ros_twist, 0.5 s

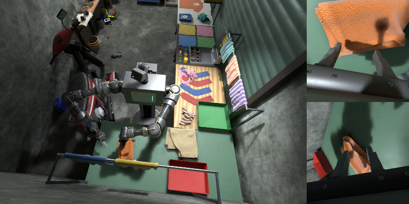R 523 -309 942, 53 42 -74, -36 -67 -65, 38. L 498 -158 878, 20 -17 -97, 97 -14 22, 72. Base. Camera 769 122 2278, -48 -3 -88, -9 100 2

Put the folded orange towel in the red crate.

right_twist: {linear: {x: 0.018, y: -0.054, z: 0.025}, angular: {x: 0.13, y: -0.02, z: -0.14}}
right_gripper: {position: 0.038}
left_twist: {linear: {x: -0.070, y: 0.002, z: -0.007}, angular: {x: -0.07, y: 0.17, z: 0.56}}
left_gripper: {position: 0.076}
cmd_vel: {linear: {x: 0.000, y: 0.000}, angular: {z: 0.000}}
